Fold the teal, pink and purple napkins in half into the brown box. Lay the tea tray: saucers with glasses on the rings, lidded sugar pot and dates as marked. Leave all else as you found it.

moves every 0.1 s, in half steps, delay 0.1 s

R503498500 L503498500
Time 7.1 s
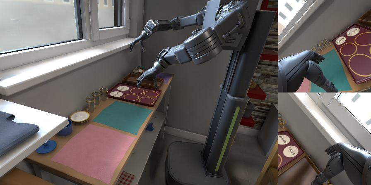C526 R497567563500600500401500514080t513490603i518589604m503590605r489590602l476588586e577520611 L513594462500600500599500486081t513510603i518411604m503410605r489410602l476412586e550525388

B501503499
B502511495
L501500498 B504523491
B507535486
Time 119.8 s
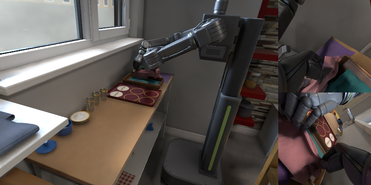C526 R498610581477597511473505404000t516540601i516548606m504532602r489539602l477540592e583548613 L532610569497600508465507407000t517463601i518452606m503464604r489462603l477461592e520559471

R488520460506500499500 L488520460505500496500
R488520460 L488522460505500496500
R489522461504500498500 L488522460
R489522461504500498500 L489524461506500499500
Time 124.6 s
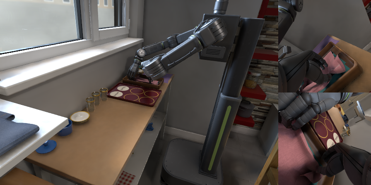C526 R490620561479596517472511405022t512522604i518557605m503556605r489557602l477559592e570552600 L526620548501598518466517407022t513478604i518443606m503444605r489443603l477441592e522564447

R498466486485510506500 L502468478
R500468487487510507500 L502470481
R500474487488508506500 L501474483
R502482491492506504500 L501480488
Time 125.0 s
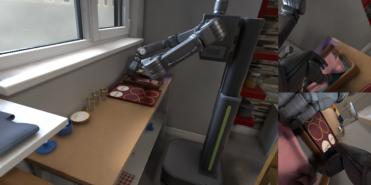C526 R490615559476597511467503406022t512522604i518557605m503556605r489557602l477559592e572552602 L526615545501598518466517408022t513478604i518443606m503444605r489443603l477441592e521562443

hold
hold
hold
hold
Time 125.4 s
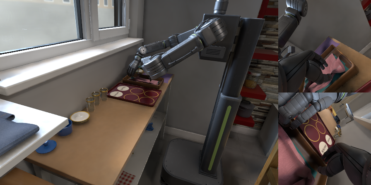C526 R490614558476597509466500406022t512522604i518557605m503556605r489557602l477559592e573552603 L525614544501598518466517408022t513478604i518443606m503444605r489443603l477441592e520561443

hold
Lt500504501i500495501m500503498r500501499
R501498498 Lt499513502i498485502m501513488r501510494l501505499
Lt500524501i497475500m501518475r501520480l505519490
Lt500527498i495475497m501515466r502522464l506526473
Lt501520496i497483496m501507472r500512462l504519465
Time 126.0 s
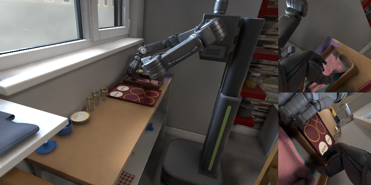C526 R490614558476597509466500406022t512522604i518557605m503556605r489557602l477559592e573552603 L525614544501598518466517408047t512500606i515419606m504462579r490464581l482461580e520561443

Lt500511497m501502487r501503478l501506473
Lm501500494r501498491l500499487
Lm500500497r500499497l501500496
Ll500500498
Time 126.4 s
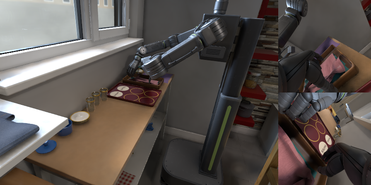C526 R489614558476597509466500406022t512522604i518557605m503556605r489557602l477559592e573552603 L525614544501598518466517408061t512510603i513411604m505464564r491466558l482467554e520561443

Rt500499500i500502500 Lr500500498
Rt500492502i499509502m500494497r500496498l501499500 Ll500500498
Rt500481502i497521502m501484482r501484487l503489496
Rt500473499i496527498m501482469r502476469l505477483
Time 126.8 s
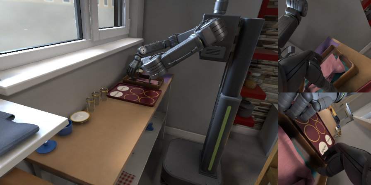C526 R489614558476597509466500406036t512509607i516573608m504544593r490545594l479551589e573552603 L525614544501598518466517408061t512511603i513411604m505464563r491466555l482468551e520561443

Rt500476497i496521496m501490466r502483462l505476468 Ll500500499
Rt501485497m500496477r501494469l501487466
Rm501499489r500500486l501498479
Rm501499496r500500497l501500492
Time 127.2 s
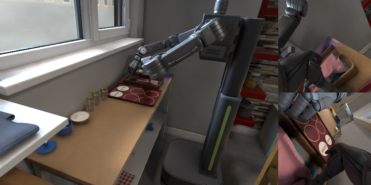C526 R489614558476597509466500406058t513491604i513585605m505537564r491533558l482532554e573552603 L525614544501598518466517408061t512511603i513411604m505464563r491466555l482468550e520561443

Rr500501497l501500496
Ri500504499m500500499r500500498l501500498
hold
Rr500500499l500500499
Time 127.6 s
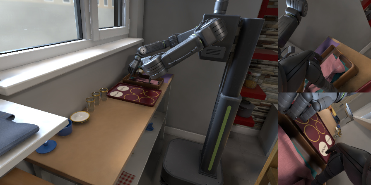C526 R489614558476597509466500406060t513490603i513588604m505537563r491533556l482532551e573552603 L525614544501598518466517408061t512511603i513411604m505464563r491466555l482468550e520561443

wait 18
R506500502t500503501i500497501 L503500500t500499501i499501501
R509500505500500503500t500508502i500491502m500500498r500501498l500501498 L504500501497500500500t500497501i499503501
R514502511t499500500i500499500m500499500r500501500l500501500 L508500503494500501500i500503501
R519502518501500506500t500508502i500493502m500500499r500500499l500500499 L509500505489500501500i500504501
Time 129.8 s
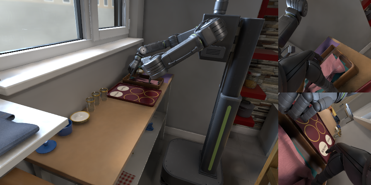C526 R490614559475596509466500406053t513494605i513583605m505537562r492534554l482533549e574552604 L526614544501599517466516407058t512509604i512413604m505464563r491466555l482468550e520561443

R521502522502500507500t500501500i500501500m500500501r500500501l500500501 L510502503488500503500i500504501
R523504523t500502500i500496500e520494520 L510502503488500503500t500494502i500508502m500500499r500500499l501499499
R523504523502500507500t500498500i500501500r500500501e520494520 L512502504488500503500t500499500i500503500r500500501l501499500
R524504521t500505501i500496501m500500499r500500499l501500499e521496519 L511502506488500503500t500496500i500503500
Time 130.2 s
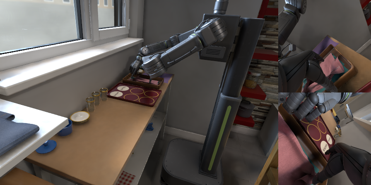C526 R493615562472596510466500406049t513496605i513579607m505536562r492534555l482533550e577552607 L527615544500599511466510407051t512505605i512419606m505464562r491466555l482467550e520560446

R522504520502500507500t500503500i500501499m500501500r500499500l501500500 L511502506488500503500t500497499r500500501
R522504520t500505499i500498499m500500501r500500501 L511502506488500503500t500496500i500503500
R523504523502500507500t500500499i500501499m500500501r500500501 L511502506488502503500t500495500i500503500m500500501
R523504523t500502501i500499500m500500499r500500499l500500499 L509502505486500502500t500495501i500504501m500499500r500500499l500500499
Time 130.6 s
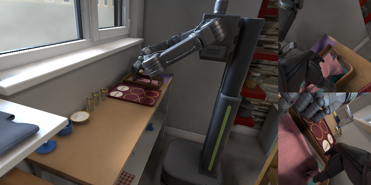C526 R496616566469594511466500406043t513501605i513575607m505537563r492534556l482533550e581552610 L528615545498600504466503406045t512500605i513423606m505464562r492466556l482467550e519560449

R523504523502500507500t500501500i500505498m500500499r500500499l500499500 L510502503488500503500t500489501i500510501m500500498r500500497l500500498
R522504520t500506499i500500498r500501500 L510502503488500503500t500497500i500503500m500499500r500501500l500501500
R522504520504500505500t500506499i500499498m500500501r500500501l500500501 L510502503488500503500i500499499m500500501r500500501
R522504520504500505500t500508499 L511502506489500501500t500501499i500499499l500500501
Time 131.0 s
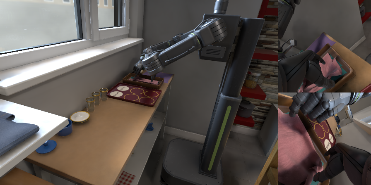C526 R499616569466593512465500406039t513504605i513575607m505537562r492534555l482532550e585552613 L529616546497600498465497406035t512494605i513429606m505463561r492467555l482467550e518559453

R523506523502500507500t500503500i500494499 L511502506488500503500t500499499i500502499
R523506523502500507500t500503500i500497500 L509502505488500503500t500497500i500504500
R521508519t500504500i500496500 L509502505489500501500t500495500i500504500
R519512515502500504500i500496500 L508502503490500503500t500495500i500505500r500500499
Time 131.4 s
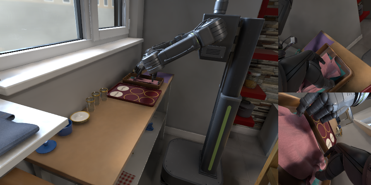C526 R502618573463592513465500406030t513510605i513569606m505537563r492534556l482533550e590552615 L531616547496599490466490407032t513492605i513431605m505463562r492466556l482467550e518559457

R514522508t500501500i500498500 Lt500499500i500502500r500500499
R509530505t500508499i500491499m500500498r500500498l500500499 Lt500496500i500504500
R507536501t500501500i500498500m500500499r500500499 L504500498t500499500i500499500r500500501
R503536500t500509499i500491499m500500499r500500499 L502498497498500499500
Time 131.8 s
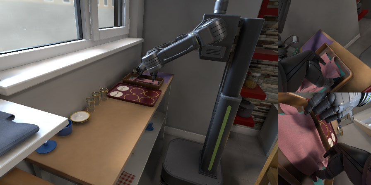C526 R504621574462591514466500406022t513515604i513563605m505537562r492534555l482533550e591554615 L531617547495599488466487407027t513488605i513434605m505463562r492466555l482467550e518559458

R494528501t500497500i500503500m500500501r500500501 Lt500501500e496494505
R485518503 L501498498
R477510507l500500501
R473504509
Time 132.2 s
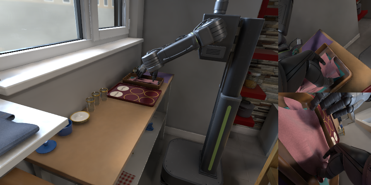C526 R503625575462592514466500406024t513514604i513564605m505537562r492534555l482533550e590556613 L532617547496599487466486407029t513489605i513432605m505463562r492466556l482467550e518558459

R469500511
R467500510
R466498511
R465498509
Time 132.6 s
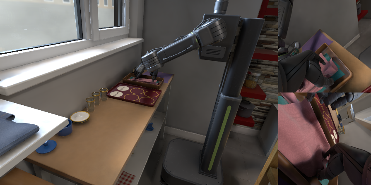C526 R498626577462592514466500406025t513513604i513565605m505537562r492534556l482533550e586557610 L532617547496599487466486407029t513489605i513432605m505463562r492466556l482467550e518558459

R466498511
R467498510
R466498511
R467498510
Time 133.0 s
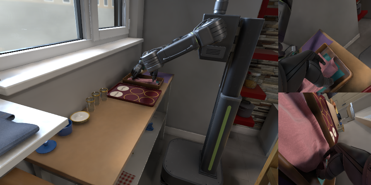C526 R492626579462592514466500406025t513513604i513565605m505537562r492534556l482533550e582558607 L531616547496599487466486407029t513489605i513432605m505463562r492466556l482467550e518558459

R467496510
R470494509e469496478
R478486503e475490486
R485476496
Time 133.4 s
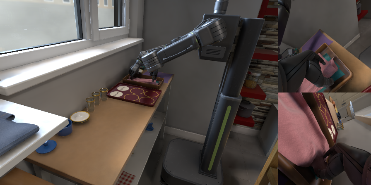C526 R487626581462592514466500406025t513513604i513565605m505537562r492534556l482533550e578558604 L531617547496599487466486407029t513489605i513432605m505463562r492466556l482467550e518558459

R491464488
R495458486
R498462486
R500468490
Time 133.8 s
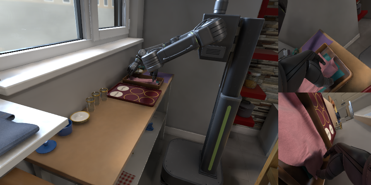C526 R485621579462591514466500406025t513513604i513565605m505537562r492534556l482533550e577555605 L531617547496599487466486407029t513489605i513432605m505463562r492466556l482467550e518558459

hold
R502488494
hold
hold
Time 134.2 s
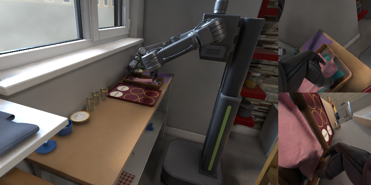C526 R485618578462591514466500406025t513513604i513565605m505537562r492534556l482533550e577554606 L531617547496599487466486407029t513489605i513432605m505463562r492466556l482467550e518558459

hold
R502498497t500501500 L502500501502500501500t500499500i500501500
R502500494t500505500i500495500m500500499r500500499l501500499 L501502506503500500500t500494500i500506500m500500499r500500499l500500499
R503500490t500502500i500498500m500499500r500501500l501500500 L500504510506500499500t500498500i500502500m501500500l501500500
R504502485t500503500i500497500r500501500 L499504514507500498500t500497500i500503500m501500500
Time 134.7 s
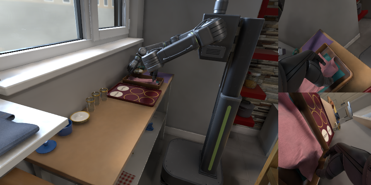C526 R485618578462592514466500406021t513516604i513563605m505536562r492534555l482533550e577554606 L531617548496599488466488407024t513486605i513436605m506463562r492466555l482467550e518558459

R504502482t500509499i500492499m500500499r500500499l500500499 L496504518507500498500t501491499i501509499m500500499r500500499l500500499
R505502481t500504500i500496500m500501500r500499500l499500500 L498506519507500498500t500496500i500505500m499500500r500500501l499500500
R505502481t500503500i500497500l499500500 L497506520507500498500t500496500i500503500r500500501l500500501
R505502484t500502500i500497500l501500500 L497506520507500498500t500497500i500503500r500500501l501500500
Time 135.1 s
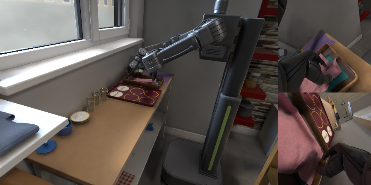C526 R486619575462592514466500406014t513521604i513558605m505537562r492533555l482533550e577554605 L531618551497600492465491407016t513481604i513441605m505463562r492466556l482467550e519559461

R505504484t500509498i501491498m500500498r500501498l501500498 L497506520507500498500t500499500i500502500l501500500
R505504484t500502500i500497500m500500501r500501500l501500500 L498506519508500499500t500496500i500504500
R505504481t500502501i500498501m500500501 L498506519508500499500t500496500i500504500
R505502481i499500501r500500501l500500501 L498504519508500499500i500504500
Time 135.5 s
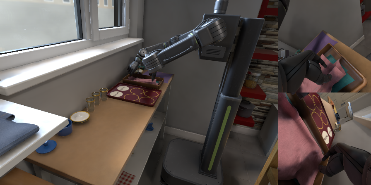C526 R486620573462592514465500406008t513525604i513554605m505537562r492534555l482533550e577555605 L530619554498600495465495406010t513477604i513445605m505463562r492466556l482467550e520561462

R505502481t500502501i500497501 L497506520507500498500t500496500i500504500
R504502482t500504500i500496500 L497506520507500498500t499496500i500504500
R504508485t500505499i501495499 L498510516507500498500t499496500i500504500
R504512488t500502500i500498500 L499514512t500497499i500504499r500500499
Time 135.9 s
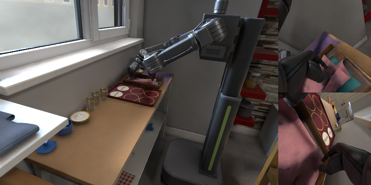C526 R487621570462592514466500406001t513529604i514549605m505537562r492534555l482533550e577555604 L529620558500600499465499406003t513472604i513450605m505463562r492466556l482467550e521562464

R503520492t500505499i501494499 L499520507t501491497i501510497m500500498r500500498l500500499
R502522494t501511497i502488496m500500497r500500498l500500498 L500524503t500498500i500502500m501500500r500500499l499500500
R502522497t499500500i500501500m500499500r499500500l500500501 L501524498t500493498i501506498m500500499r500500499l500500499
R502518497i499506501m500500501r500500501l500500501 L501520498t501488496i502511495m500500497r500500498l500500498
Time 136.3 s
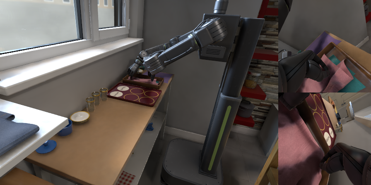C526 R487624570462592514466500406000t513533603i514544604m505537561r492534554l482533549e577557603 L529624559500600500465500406000t513467603i514455604m505463561r492466555l482467549e522564465

R501512498l500500501 L501512498t499504501i499496501m500500501r500500501l501500501
Rt500498501 Lt500505502i499494502l500500501
Lm500500502
Lm500500501
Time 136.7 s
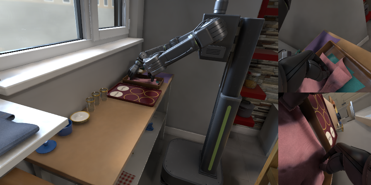C526 R487625570462592514466500406001t512530605i513549605m505537563r492534556l482533550e576558602 L529625559500600500465500406000t513470605i513451605m505463562r492466555l482467550e523564466

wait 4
R501500498 L501500498
hold
L501502498
R501500498
R501500498
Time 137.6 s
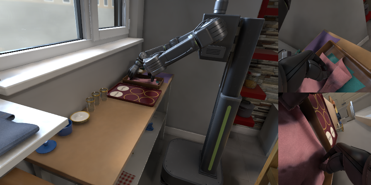C526 R487626570462592514466500406001t512530605i513549605m505537563r492534556l482533550e576558602 L529626559500600500465500406000t513470605i513451605m505463562r492466555l482467550e523564466

R501500498 L502502497
R501500498
hold
hold
hold
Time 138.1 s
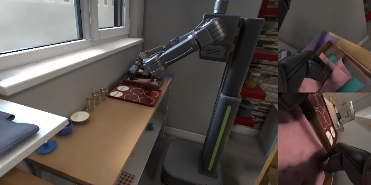C526 R486626570462592514466500406001t512530605i513549605m505537563r492534556l482533550e576558602 L529626559500600500465500406000t513470605i513451605m505463562r492466555l482467550e523565466

R501500498 L503500500
R501502498
R504504501 L503502502
R506504505 L504504505
R507502513 L505504509
R510500520 L507502513
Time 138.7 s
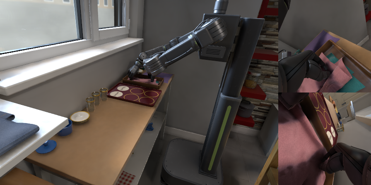C526 R487627571462592514466500406001t512530605i513549605m505537563r492534556l482533550e577559602 L530627560500600500465500406000t513470605i513451605m505463562r492466555l482467550e524565467

R512498524 L508500516
R513498525 L508498519
R513498525 L510498520
R513498525 L510498520
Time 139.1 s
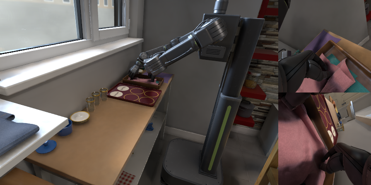C526 R488627575462591514466500406001t512530605i513549605m505537563r492534556l482533550e579559603 L531627562500600500465500406000t513470605i513451605m505463562r492466555l482467550e524565470

R512498527 L509498517
R512498527502500501500 L509498517
R512498527 L509498517
R512498524 L508498519
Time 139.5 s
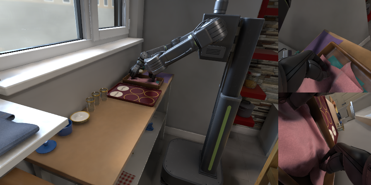C526 R490627579462591514466500406001t512530605i513549605m505537563r492534556l482533550e581559605 L532627565500600500465500406000t513470605i513451605m505463562r492466555l482467550e525565473

R511498521 L508498516
R508498519 L507498513
hold
hold
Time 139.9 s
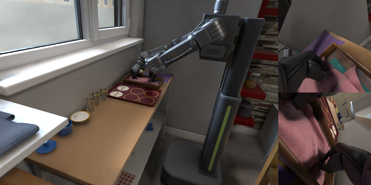C526 R491627582462591514466500406001t512530605i513549605m505537563r492534556l482533550e582559606 L533627568500600500465500406000t513470605i513451605m505463562r492466555l482467550e526565475

hold
hold
R502492497 L501492498
R502486497t500499500i500501500 L501486498t500501500i500499500
R501480496 L501478496
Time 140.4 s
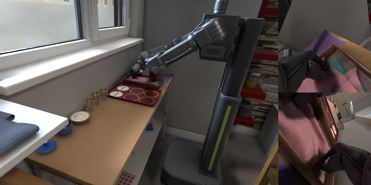C526 R491626583462591514466500406001t512530605i513549605m505537563r492534556l482533550e582558606 L533626568500600500465500406001t513470605i513451605m505463562r492466555l482467550e526565475

R501476493t500497500i499502500 L501476493t500502500i500497500
R499478489t500497500i499503500 L500478487t500503500
R497482485 L498482483
R495484481t500496500i499504500 L498486480t500504500i499496500
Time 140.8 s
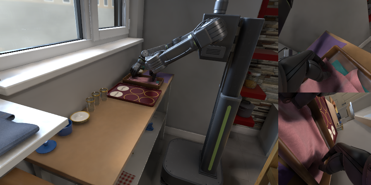C526 R491624582462591514466500406005t512527605i513551605m505537563r492534556l482533550e582557607 L533623568500600500465500406004t513473605i513449605m505463562r492466555l482467550e525564473

R493486479t500498500i500502500 L500488480t500502500i499498500
R494488478t500495500i500505500 L500488480t500505500i499494500
R494488478t500498500i500502500 L500488480t500502500i500498500
R494488478t501494500i500506500 L500490480t500506500i500494500
